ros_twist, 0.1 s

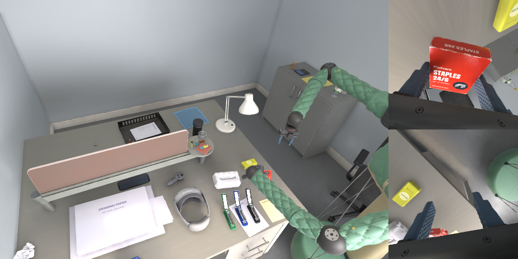R 556 -364 224, 1 4 -100, -100 4 -1, 62. L 694 -172 93, -54 -48 -69, 4 -83 55, 70. Base. Camera 1188 807 1345, -1 -74 -68, -100 -5 7

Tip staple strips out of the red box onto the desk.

right_twist: {linear: {x: -0.088, y: -0.090, z: -0.003}, angular: {x: -0.09, y: 0.04, z: 0.00}}
right_gripper: {position: 0.062}
left_twist: {linear: {x: -0.045, y: -0.069, z: -0.069}, angular: {x: -0.20, y: -0.13, z: -0.46}}
left_gripper: {position: 0.065}
cmd_vel: {linear: {x: 0.000, y: 0.000}, angular: {z: 0.00}}
